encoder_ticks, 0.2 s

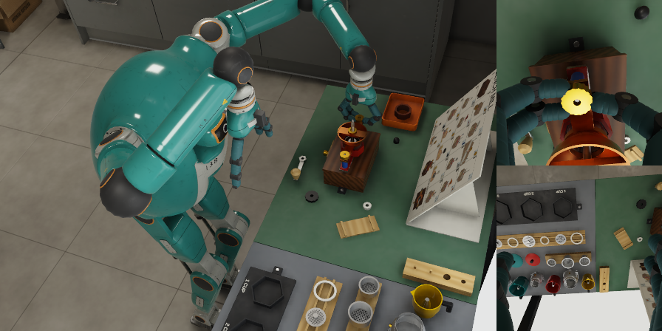R joints 133 73 -71 96 127 -115 -27, 375 -206 472, 1 0 -100, 0 100 0, 126, tips 0 -75 146, 12 74 147, -12 74 147. L joints 84 75 -71 104 -87 83 38, 471 285 122, -1 0 -100, 98 -17 -1, 15, tips 0 17 129, 12 -16 130, -12 -15 130. Torso joints 463. Base. Camera 789 -892 1352, -35 56 -75, 91 40 -12
3561,2877,1243,3141,3494,739,1740,126,0,-75,146,12,74,147,-12,74,147,3009,2898,1242,3229,1057,2996,2479,15,0,17,129,12,-16,130,-12,-15,130,463,0,0,2048

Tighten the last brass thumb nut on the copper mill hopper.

3560,2876,1243,3141,3494,740,1740,126,0,-75,146,12,74,147,-12,74,147,3004,2901,1247,3228,1056,2996,2572,0,0,-2,116,12,1,121,-12,0,121,463,0,0,2048
